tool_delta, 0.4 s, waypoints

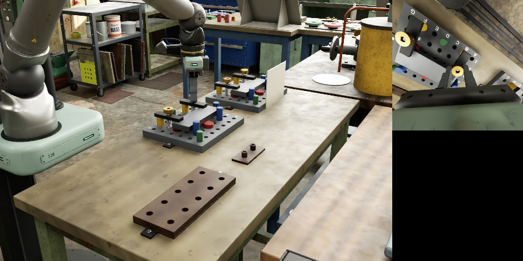R -16 405 1173, 0 100 0, -9 0 100, 26. Base. Camera 483, -1 40 91, 100 2 0

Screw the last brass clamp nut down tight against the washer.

R500500500500500581474 B500500500
